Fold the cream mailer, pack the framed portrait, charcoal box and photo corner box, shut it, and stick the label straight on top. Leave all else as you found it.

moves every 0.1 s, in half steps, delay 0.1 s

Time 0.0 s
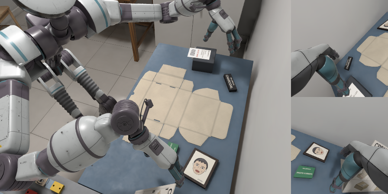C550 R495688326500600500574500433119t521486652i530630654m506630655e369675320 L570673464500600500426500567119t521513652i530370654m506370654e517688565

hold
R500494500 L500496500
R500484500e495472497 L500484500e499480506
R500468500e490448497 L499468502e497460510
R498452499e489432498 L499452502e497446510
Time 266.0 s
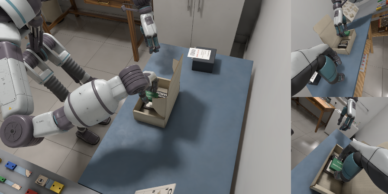C550 R485695412508600499538498592040t522526653i530586654m506587654e371669357 L488688486501600500462501593037t522471653i530413655m506413654e478636626

hold
R498500499
hold
R500504500
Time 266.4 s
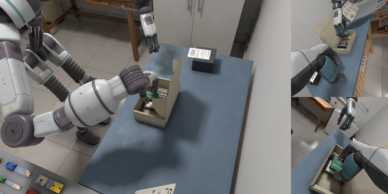C550 R485694412509600499538498592040t522526653i530586654m506587654e370669357 L488687486501600500462501593037t522471653i530413655m506413654e478636626

R501524498
R504546498
R504556498
R503552499
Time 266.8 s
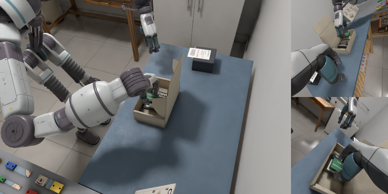C550 R485699411509600499538498592040t522526653i530586654m506587654e370671357 L488687486501600500462501593037t522471653i530413655m506413654e478636626

R500544500
R498540499
R500530500
R500520500t500509499i500495499m500497499
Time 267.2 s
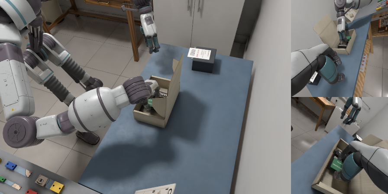C550 R486708411509600499538497592040t522526653i530586654m506587654e368675359 L488687486501600500462501593037t522471653i530413655m506413654e478636626

Rt500503500i500498500m500499500
R500498500t500499500i500501500m500501500
hold
Ri500501500m500501500
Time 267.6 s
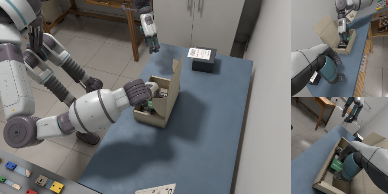C550 R486711411509600499538498592042t522525653i530587654m506587654e368675359 L488687486501600500462501593037t522471653i530413655m506413654e478636626

Rt500499500i500501500m500501500
Rt500497500i500503500m500503500
Rt500493500i500508500m500508500
Rt500493500i500509500m500509500
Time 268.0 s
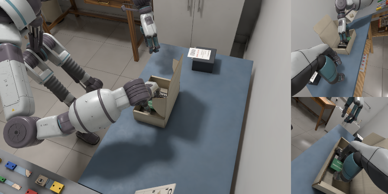C550 R486711411509600499538498592046t522523653i530589654m506589654e368675359 L488687486501600500462501593037t522471653i530413655m506413654e478636626

Rt500497500
hold
R500484500 L501502487499508497500t500497500i500503500m500503500
R500452500 L505504464499520495500t500495499i500503499m500501499
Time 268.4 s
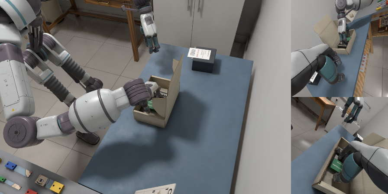C550 R486710411509600499538498592060t522518653i530598654m506598654e368675359 L488687486501600500462501593037t522471653i530413655m506413654e478636626

R495424501 L508504444497530494500t500499500i500501500m500501500
R486414504 L510506436497534494500t500499500i500501500
R465418505t499505500i500497500m500496500 L510506436497536494500t500492499i500505499m500503500
R441424502t499507500i500493500m500493500e460462469 L509506438495534492500t500501500i500500501m500501500e530508446
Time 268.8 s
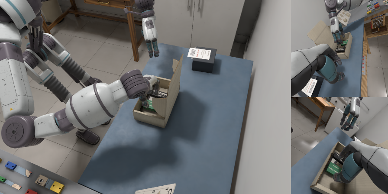C550 R485698412509600499538498592060t522518653i530598654m506598654e369671357 L490688477505600498480503598032t522468653i530416654m506414654e482639618

R427442489500506500500i500490500m500490500 L508504440496534491500t500499500i500501500
R433458472502514501500t500504500i500495500m500495500 L506504439496534491500t500504501i500498501m500500501
R449474456502524504500t500504500i500496500m500496500 L507506437496534491500
R467478450504532505500 L510508436497534494500i500499500
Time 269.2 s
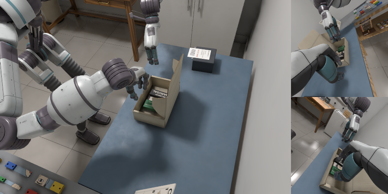C550 R472685410509600498543498590044t521525653i530589654m506589654e358664351 L492689464510599494504506600029t521466653i530417654m506416654e489641606

R477480449504536505500t501500500i499500500m500499500 L511508439497534494500
R479478448502538504500t501505499i500496499m500498499 L510506441495534492500
R478476447502538504500t500501500i500499500m500499500 L507514449495530492500e516508449
R478476447502538504500t500502500i500499500 L506530462499520495500
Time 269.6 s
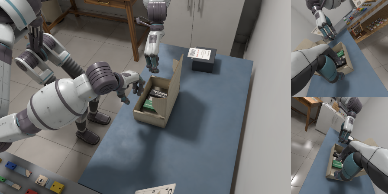C550 R466681399506600498563498578039t522528653i530587654m506587654e346658347 L494691451513599489528507596031t522468653i530417655m506416655e493643594

R480478447502538504500t500507499i500497500m500498500 L505544480499512497500
R487478451502538504500t499500500i500501500m500501500 L502554492
R496476456502538504500m500501500 L501556498
R507476460502538504500 L499558502
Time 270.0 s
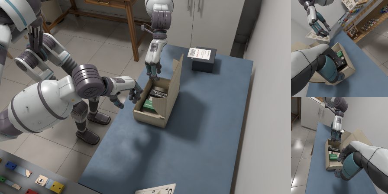C550 R462676389503600500582498558032t522533653i530585654m506586654e336652345 L495699446514598486539507592031t522468653i530417654m506416655e494647588

R521476464501538503500t500499500 L500546500t500496500i500503500m500504500
R537476469500538504500 Lt500494500i500505500m500506500
R550476474500538504500 L500506500m500506500
R558476476498538503500 Lt500495500i500505500m500506500
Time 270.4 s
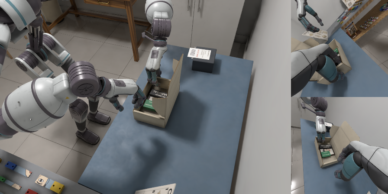C550 R466671381500600501594500534037t521529653i530587654m506587654e337650344 L495708446514598486538507592025t522464653i530419655m506420655e493651588

R562476478498538503500 Lt500496500i500505500m500506500
R563474479498538503500 Lt500496500i500505500m500506500
R563474479498538503500e575498507 Lt500496500i500505500m500506499
R563476479498538503500 Lt500495500i500505500m500506499
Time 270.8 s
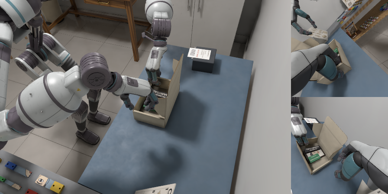C550 R477666377497600502600503508037t521530653i530587654m506587654e351652345 L495708446514598486538507592012t522459653i530425655m506427655e493651588

R563474479498538503500 Lt499500500i500505500m500501500
R564476482498538503500 Li500505500
R564476482498538503500 Lt500493498i500504499m500503499
R564480487498538503500 Lt502479493i499510495m500508496
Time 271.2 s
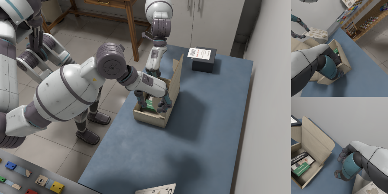C550 R490661372494600503598506481037t521530653i530587654m506587654e366651347 L495708446514598486538507592008t521458654i530430655m506429655e493651588

R575480495498530503500 Lt504468488i499517492m501511495
R593482508 Lt504466486i499520491m501512494
R601484530
R595490556e593484539
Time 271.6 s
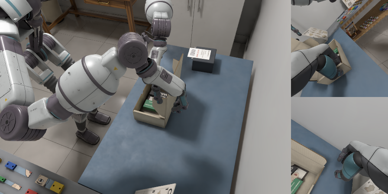C550 R505657371493600505592509461037t521530653i530587654m506587654e384650353 L495708446514598486538507592003t522455653i530431654m506431655e493651588

R574496583
R555500600
R543502609
R542504611
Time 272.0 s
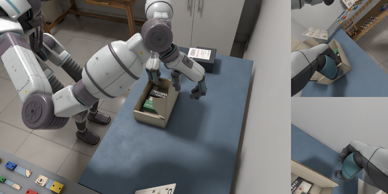C550 R521655386492600504592509461037t521530653i530587654m506587654e401648361 L495708446514598486538507592003t522455653i530431654m506431655e493651588

R532502587
R516502547
hold
hold
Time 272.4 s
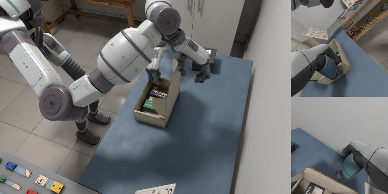C550 R527656403493600503592508462037t521530653i530587654m506587654e411649368 L495708446514598486538508592003t522455653i530431654m506431655e493651588

hold
hold
L502504501
L500510500
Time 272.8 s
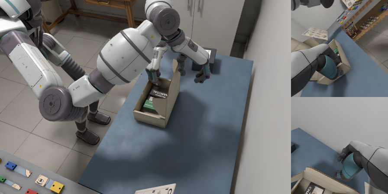C550 R527656402493600504592508462037t521530653i530587654m506587654e411649368 L495708446514598486538507592003t522455653i530431654m506431655e493651588

L500516500
L500520500
hold
hold
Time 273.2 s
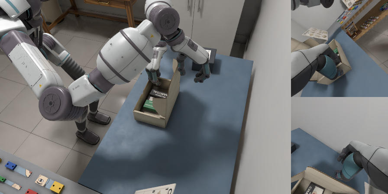C550 R527656403493600504592508462037t521530653i530587654m506587654e411649368 L495708446514598486538508592003t521454653i530431654m505431655e492652588

R482500508 L502520501
R458496519e475504483 L502522501
R444498525499500497500 L502524501
R445500523498500496500
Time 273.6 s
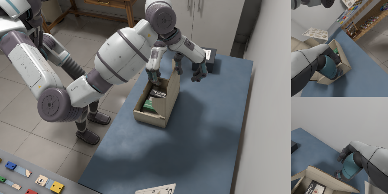C550 R523655405493600504592508462037t521530653i530587654m506587654e409650367 L495708446514598486538508592003t521454653i530431654m505431654e492652588

R445508523498498496500
R446508521498498496500
R445512523499500495500 L502526501
R446514521499500495500
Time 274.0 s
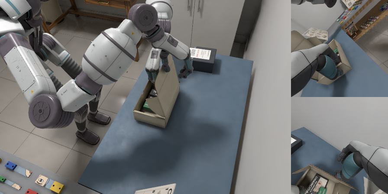C550 R511656410497600501593503462037t521530653i530587654m506587654e401653363 L495708446514598486538508592003t521454653i530431654m505431654e492652588

R447518522499500495500t500499500
R448522521498500492500e456516483
R453526521495500485500t500498501
R458530517490500478500
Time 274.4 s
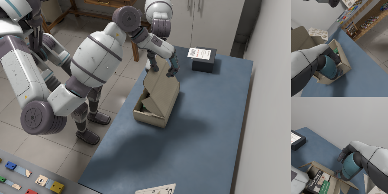C550 R499659414503600500593497462035t521532652i530587654m506587654e393658360 L495708446514598485538508592003t521454653i530431654m505430654e492652588

R467536513487500471500t501494502
R478536510488500470500t501490502
R490528506492500479500t500487502
Rt500486502
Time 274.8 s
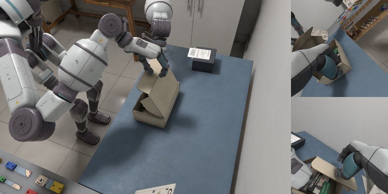C550 R493663417522597492590477463030t521537652i530587654m506587654e381663357 L495708446514598485539508592003t521454653i530431654m505430655e492652588

Rt500485502
Rt500486502
hold
Rt500491501
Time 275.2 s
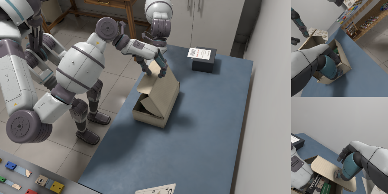C550 R492664417526596490589473463038t522529653i530587654m506587654e379665357 L495708446514598485539508592003t521454653i530431654m505430655e492652588

hold
hold
R498522499494502490500t500496500
R493534500490504478500t500501500m500499500
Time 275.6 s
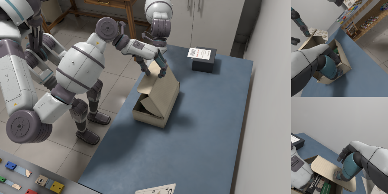C550 R492664417526596491589473463042t522524654i530587654m506587654e379665357 L495708446514598485539508592003t521454653i530431654m505430655e492652588

R496538500489502475500t499507499i500496500m500496500
R508530495492500479500
R514522492t499501500i500500501m499500500e482508499
R516518493t500506499i500498500m500499500
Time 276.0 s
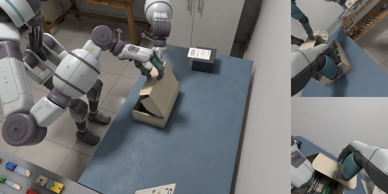C550 R491668417539591485583458464034t522530653i530584654m506584654e371670357 L495708446515598485539508592003t521454653i530431654m505430654e492652588

R517514491t500508499i500496499m500498499
R519514491501500503500t500509498i500495498m500496499
R519512491500500507500t501510498i500495499m500496499
R519508491503500511500t501509498i500495499m500496499
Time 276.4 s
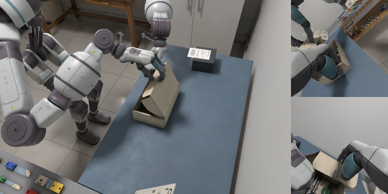C550 R493670416540590484583457464029t522533653i530582654m506583654e371670357 L495708446515598485538508592003t521454653i530431654m505430654e492652588

R521508492505500512500t501509498i500495499
R523506488506502513500t501509498i500495499m500497499
R530502485509502517500t501510498i500495499m500497500
R535498484508500521500t500506499i500497500
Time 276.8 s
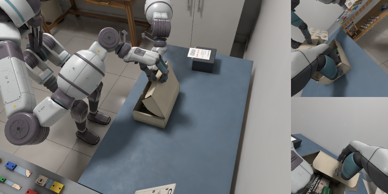C550 R496671415533594487586465463022t522537652i530579653m506580653e375669358 L495708445515598485538508592003t521454653i530431654m505430654e492652588

R529500487507500516500t500501500i500500501m500500501
hold
hold
R506506497t500500501i500499499
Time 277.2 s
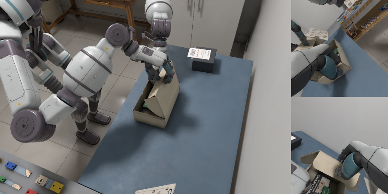C550 R500670414523597491589475461021t522538652i530580654m506580654e381666358 L495708445514598485538508592003t521454653i530431654m505430654e492652588

Rm500499499
hold
Rt500501500 L502524501t502483494i499511496m501506497
L502518501t500501500i500501500m500501500
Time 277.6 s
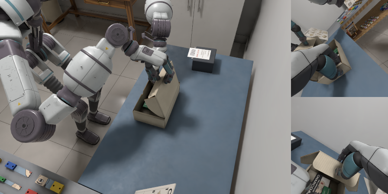C550 R500670414524597491589475461021t521538653i530579654m506580654e381666359 L495708445514598485538508592003t521454653i530431654m505430655e492652588

L502512501i500499500m500499500
L502506501
L504478500t501500500i500500499m500499500
Rm500500501 L503444499t500501500i500499500
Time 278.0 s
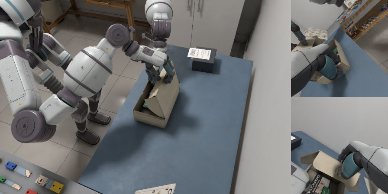C550 R500670414523597491589475461021t522538652i530579653m506580653e381666359 L495709446514598486538507592008t521456653i530429655m505428655e492652588

L506428506495500504500m500499500e506466513
Rt500500499i499500500 L511438516488502509500i500499500m500499499
Rt500499500 L520464528479504516500
L528484540474506520500
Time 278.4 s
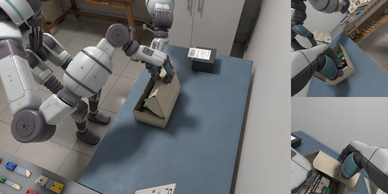C550 R500670414524597491589475461021t522538652i529580654m506580654e381666359 L496696447511598481539514591009t521457653i530428654m505427654e493647591

Rt500501500i500499500 L532494544471508522500
Ri501500500 L532498544469508521500
Rt500501500m500500499 L531500542468508523500
L533500543468508523500
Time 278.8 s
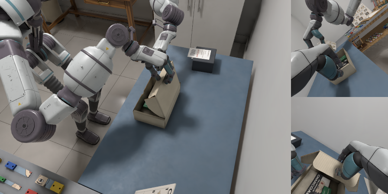C550 R500670414524597491589475461022t522538652i530580654m506580654e381666359 L501693455496592461540537584010t521457653i530427654m505427654e486653602

L541498533472508520500
L551494521476506516500e483534497
L563490500485504510500e504520474
L572488480e520506454
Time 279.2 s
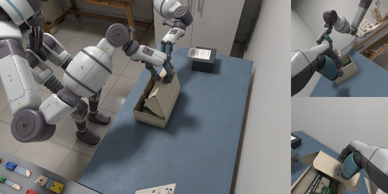C550 R500670414524597491589475461022t522538652i530580654m506580654e381666359 L509691461482582445538557573010t521457653i530427654m505427654e480663606

L562490474499500502500e523502453
L535492484
L509500496
hold
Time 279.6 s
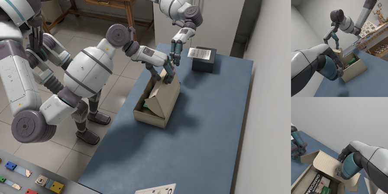C550 R500670414523597491589475461021t522538652i530580654m506580654e381666359 L519690457481581444537559572010t521457653i530427654m505427654e484664598

hold
hold
hold
L503504499
hold
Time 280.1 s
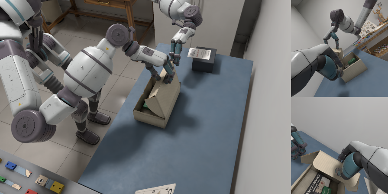C550 R500670414523597491589475461021t522538652i530580654m506580654e381666359 L519689457481581444537558572010t521457653i530427654m505427654e484664599

hold
hold
L512498477500502500500
L520494454
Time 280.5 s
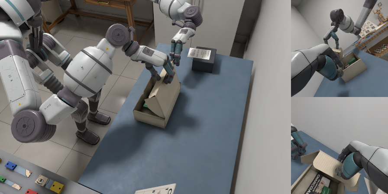C550 R500670414523597491589475461021t522538652i530580654m506580654e381666359 L520690457481581444537558572010t521457653i530427654m505427654e484664598

L508496447
L488500458
L471504471498494499500e496502502
L463504480498486499500
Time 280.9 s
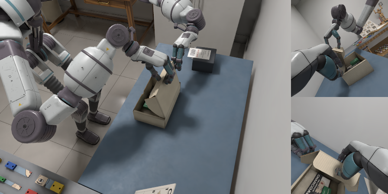C550 R500670414523597491589475461021t522539652i530580654m506580654e381666359 L520689448481581444538558572010t521457653i530428654m505427654e486665590

L462508482497476501500i500499500
L463508480497474501500
L473506486497482501500
hold
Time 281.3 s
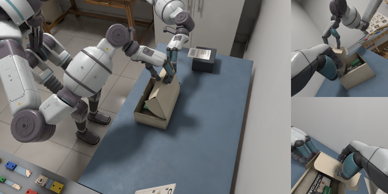C550 R500670414523597491589475461023t520537652i530580654m506580654e381666359 L513690444490580441526559576009t521457653i530427654m505429653e484665596

Lm501497501
Lm501497502
Lm501496502
R498504499499500497500 L495502497500500500500m500496502
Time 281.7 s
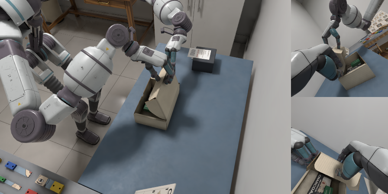C550 R500670414523597491589475461023t520537652i530580654m506580654e381666359 L512690444490580440525560576009t521457653i530427654m506429654e483665597

R489508503498500492500 L487504495500498500500
R483512506495500488500 L480506495501496498500
R477514507495500485500t502502500i500499500m500498500e466510494 L477506496501496498500m500496501
R480512507495500485500 L479506497500496500500
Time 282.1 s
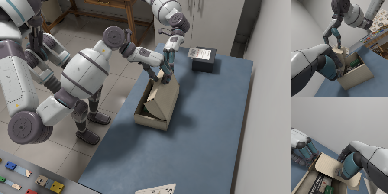C550 R497671414529595489587469462023t520537652i530580654m506581654e377668358 L510691443492580440523560577009t521457653i530427654m506428654e482666598

R482516508496500486500t502503500 L485508498m500495502
R482516508495500488500i500498500 L488510500
R482518508494500487500 L491510499m500494502
R483518509495500485500t502504499m500497499 L491510499
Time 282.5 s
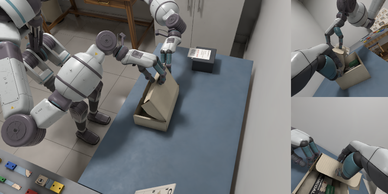C550 R493673416537592486584460463023t520537653i530579654m505581654e370670357 L507692444493579440521560577010t521457653i530427654m506428655e481666600

R483520509495500485500 L493510500
R484520507496500486500t502502500 L493510500e502494504
R484520507495500488500t502501500i500499500m501497500 L493510500e502494504
R484520507495500488500t502501500 L493510500m499496501e499498502
